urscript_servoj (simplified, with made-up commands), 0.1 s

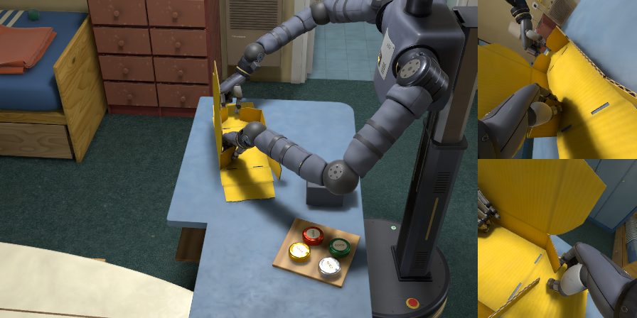R joints 56 49 -76 88 66 -37 33, 595 -191 38, -7 31 -95, 98 22 0, 15, tips 16 28 125, 15 74 129, 7 42 65, -10 41 59, -21 40 53. L joints 44 31 -60 87 61 -46 -41, 580 65 22, 33 1 -94, -23 97 -6, 0, tips 19 -59 121, 19 -74 125, 3 -57 129, -11 -51 119, -23 -89 109. Torso joints 750. Base. Camera 504 1546 1236, 3 -77 -63, -100 -2 -2
right: servoj([0.9716, 0.8524, -1.3184, 1.5293, 1.1457, -0.6405, 0.5825])
right: rq_move(215)
right: set_thumb([0.016, 0.028, 0.125])
right: set_index([0.015, 0.074, 0.129])
right: set_middle([0.007, 0.042, 0.065])
right: set_ring([-0.010, 0.041, 0.059])
right: set_little([-0.021, 0.040, 0.053])
left: servoj([0.7680, 0.5378, -1.0474, 1.5202, 1.0639, -0.8076, -0.7079])
left: rq_move(255)
left: set_thumb([0.019, -0.059, 0.121])
left: set_index([0.019, -0.074, 0.125])
left: set_middle([0.003, -0.057, 0.129])
left: set_ring([-0.011, -0.051, 0.119])
left: set_little([-0.023, -0.089, 0.109])
set_torso([0.750])
set_base([0.000, 0.000, 0.0000])

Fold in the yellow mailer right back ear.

right: servoj([0.9742, 0.8476, -1.3167, 1.5198, 1.1539, -0.6416, 0.5720])
right: rq_move(85)
right: set_thumb([0.015, -0.006, 0.124])
right: set_index([0.015, 0.110, 0.121])
right: set_middle([0.007, 0.043, 0.074])
right: set_ring([-0.010, 0.040, 0.063])
right: set_little([-0.021, 0.039, 0.056])
left: servoj([0.7685, 0.5371, -1.0468, 1.5205, 1.0603, -0.8076, -0.7057])
left: set_thumb([0.022, -0.090, 0.097])
left: set_index([0.020, -0.061, 0.122])
left: set_middle([0.005, -0.033, 0.117])
left: set_ring([-0.011, -0.050, 0.119])
left: set_little([-0.028, -0.088, 0.110])
set_torso([0.749])
